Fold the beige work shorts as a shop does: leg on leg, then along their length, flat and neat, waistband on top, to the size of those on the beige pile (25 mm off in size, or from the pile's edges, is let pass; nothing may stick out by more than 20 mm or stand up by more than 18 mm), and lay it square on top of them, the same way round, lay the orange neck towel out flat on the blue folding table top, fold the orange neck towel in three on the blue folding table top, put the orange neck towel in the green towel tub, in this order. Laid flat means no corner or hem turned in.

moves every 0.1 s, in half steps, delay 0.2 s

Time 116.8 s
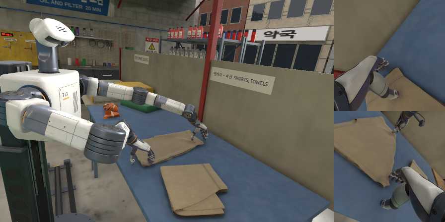C518 R476631463502600496587500549072t515504624i521591625m504590626r488591622l472592608e460560372 L562631542496599512406500467077t515500624i521408626m504408625r487409622l473409609e461566541

R505466506501500502500 L485466504497498500500
R510466510 L478466505497498500500
R516466513501500502500 L469466507496498498500
R525462521 L456464510496498498500
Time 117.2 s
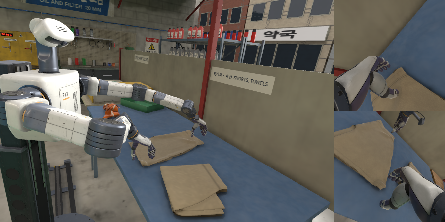C518 R477625464501600496587500549072t515503624i521590625m504590626r488591622l472592608e461556372 L560625543497599510406500466072t515497624i521409626m504410625r487409622l473408608e459562548

R532464526501502502500 L448462512496496498500
R539464532 L438464512497496500500
R545466536 L430466513497496500500
R550468539503500500500 L423468514496496501500
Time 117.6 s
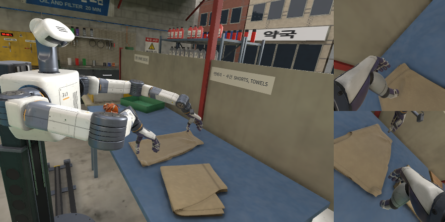C518 R481618467500600497587501549072t515503624i521590625m504590626r488591622l472592608e462552374 L553617544498600508407501465072t515497624i521409626m504410625r487409622l473408608e452558560

R551472541 L421472513496496501500
R551478541503502500500 L422480512496498501500
R550484539 L426486511494498499500
R549494538 L429494511497496500500
